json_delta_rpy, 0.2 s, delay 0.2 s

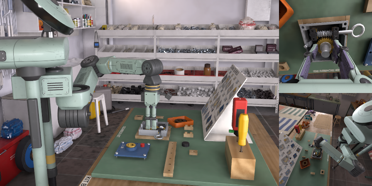R 556 54 62, 0 0 -100, -41 -91 0, 44. Base. Camera 269 -1188 502, 18 96 -23, 98 -18 -1

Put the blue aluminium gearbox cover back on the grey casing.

{"arm": {"position": {"x": -0.1, "y": 0.0, "z": 19.7}}}
